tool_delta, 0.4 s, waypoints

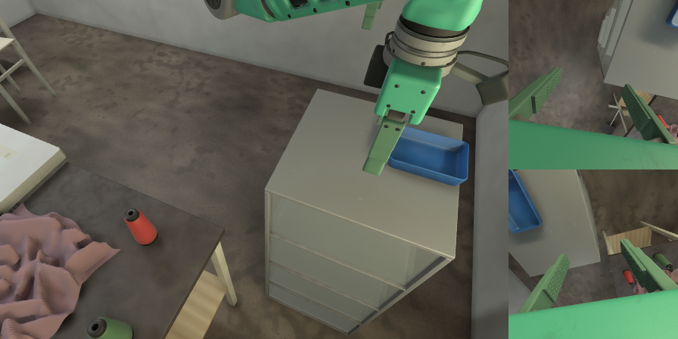R 167 313 286, 0 100 0, -42 0 -91, 86. L 278 350 747, 0 100 0, -42 0 -91, 104. Camera 728, -3 79 61, 100 3 0

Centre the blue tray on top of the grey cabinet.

R556424523500500500489 L500500500
